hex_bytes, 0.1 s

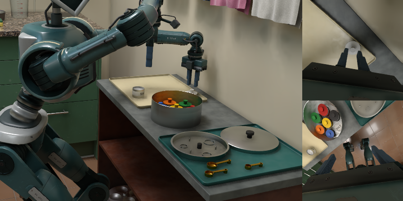R 17 402 1508, 0 100 0, -1 0 -100, 110. L 229 623 1941, 1 100 0, 78 -1 -63, 27. Base. Camera 1441, 2 35 94, 100 -6 0

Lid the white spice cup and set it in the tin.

8008008008008008000007F0804876800800800C01800800800
